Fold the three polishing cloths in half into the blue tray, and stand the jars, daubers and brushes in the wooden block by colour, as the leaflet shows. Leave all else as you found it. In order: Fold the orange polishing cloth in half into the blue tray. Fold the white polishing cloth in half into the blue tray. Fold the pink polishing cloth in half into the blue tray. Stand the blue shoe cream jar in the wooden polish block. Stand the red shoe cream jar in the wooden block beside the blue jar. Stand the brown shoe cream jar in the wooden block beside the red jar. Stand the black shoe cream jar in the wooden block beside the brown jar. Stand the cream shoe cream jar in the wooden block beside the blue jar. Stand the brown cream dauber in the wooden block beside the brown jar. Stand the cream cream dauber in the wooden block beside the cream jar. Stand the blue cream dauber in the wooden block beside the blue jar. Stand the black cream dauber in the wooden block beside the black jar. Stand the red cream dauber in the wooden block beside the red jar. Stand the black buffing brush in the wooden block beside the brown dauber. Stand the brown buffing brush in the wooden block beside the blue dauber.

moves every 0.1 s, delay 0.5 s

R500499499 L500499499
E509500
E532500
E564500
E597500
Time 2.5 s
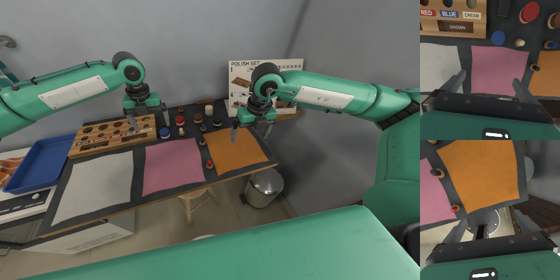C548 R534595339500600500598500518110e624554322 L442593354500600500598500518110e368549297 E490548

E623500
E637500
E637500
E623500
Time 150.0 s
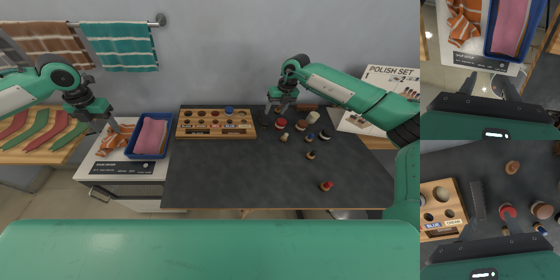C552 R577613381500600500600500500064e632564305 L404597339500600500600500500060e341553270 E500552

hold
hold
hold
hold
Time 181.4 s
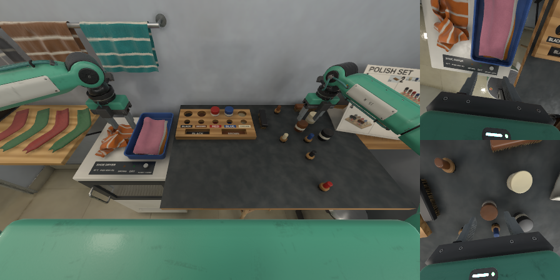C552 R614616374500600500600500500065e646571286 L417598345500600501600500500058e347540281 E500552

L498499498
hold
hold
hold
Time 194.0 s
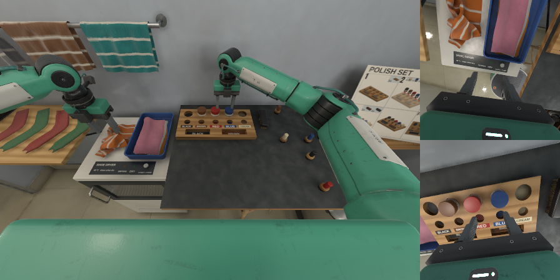C552 R518611390500600500600500500061e588570331 L404597338500600500600500500058e342544268 E500552

R546500488500500500503
R546499488
R546499488
R546499488
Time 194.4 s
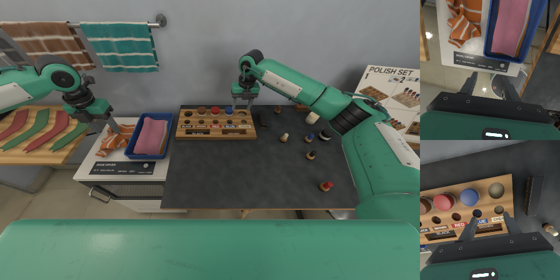C552 R538611385500600500600500500061e605570324 L404597338500600500600500500058e341544268 E500552

R545499488
R544499488
R543499488
R543499488
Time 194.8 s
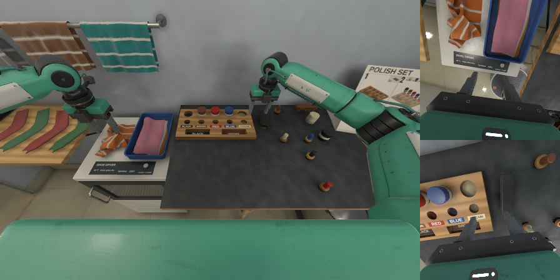C552 R555611381500600501600500500064e620570315 L404597338500600500600500500058e341544268 E500552

R541499488
R539499489
R539499489
R537500489
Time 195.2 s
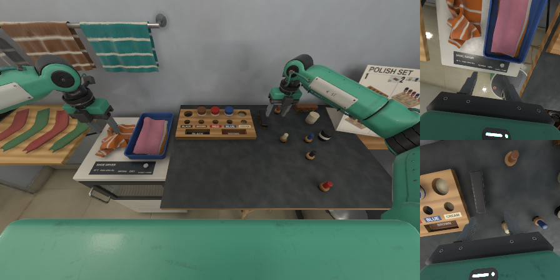C552 R575611376500600501600500500064e633569304 L404597338500600500600500500058e341544268 E500552

R535500490
R535500490
R534501490
R535502490
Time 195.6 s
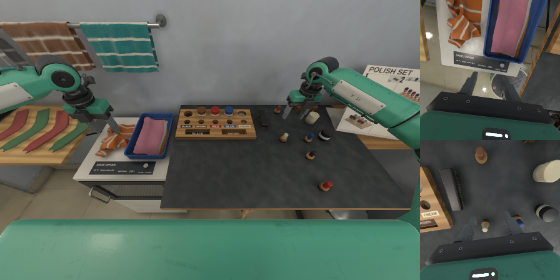C552 R593611372500600501600500500064e642568292 L404597339500600500600500500058e341544268 E500552

R534503490
R533505490
R531505490
R529505491
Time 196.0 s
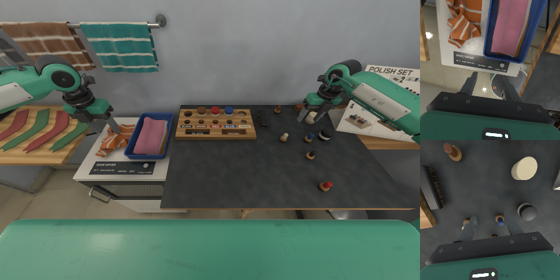C552 R609611367500600500600500500064e648566283 L404597339500600500600500500058e341544269 E500552

R526505492
R520504493
R514502495
R508500497
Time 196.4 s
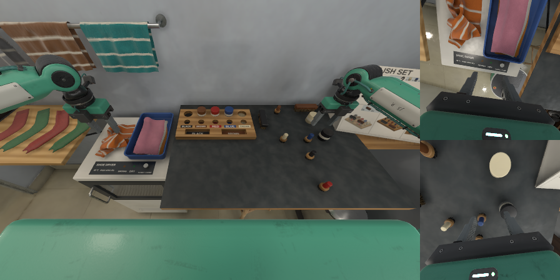C552 R626614363500600500600500500064e652565274 L404597339500600500600500500058e341544269 E500552

hold
hold
hold
hold
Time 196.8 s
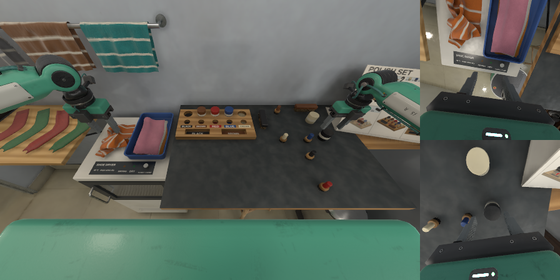C552 R636616360500600500600500500064e654565269 L404597339500600500600500500058e341544269 E500552

hold
R498500499
hold
R499499499
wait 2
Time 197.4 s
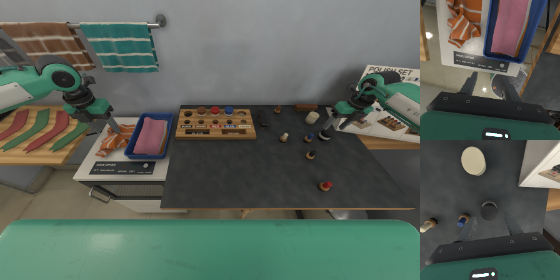C552 R637616360500600500600500500064e655564268 L404597339500600500600500500058e341544269 E500552

R500502499
R499506499
R499509499
R500510499
R500511499
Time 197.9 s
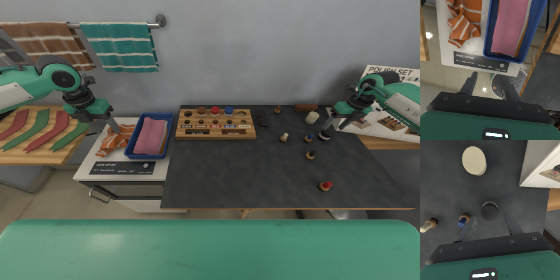C552 R637616360500600500600500500064e655564268 L404597339500600500600500500058e341544269 E500552

R499512498
R499511498
R500510498
R500508499
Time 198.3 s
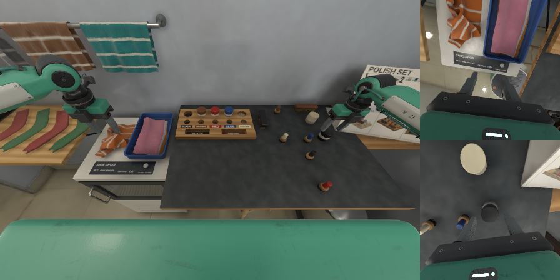C552 R637620360500600500600500500064e655565268 L404597339500600500600500500058e341544269 E500552

R500506499
hold
hold
hold
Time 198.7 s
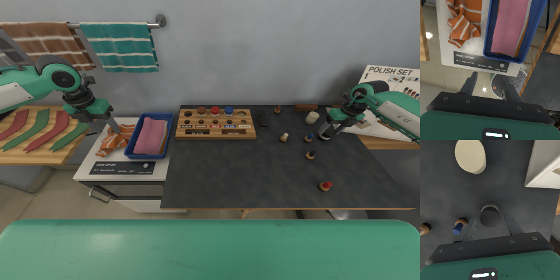C552 R637625360500600500600500500064e655566268 L404597339500600500600500500058e341544269 E500552

R500499499500500500494
hold
R499499499
R499499499500500500494
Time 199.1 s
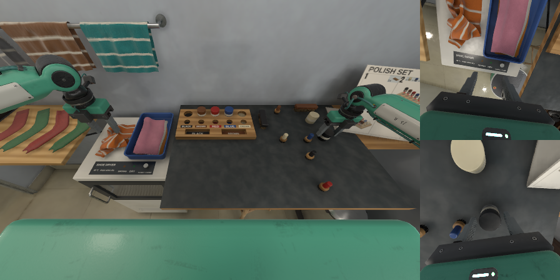C552 R637627359500600500600500500064e655567268 L404597339500600500600500500058e341544269 E500552

hold
R500499499500500500494
hold
R500499499500500500494
hold
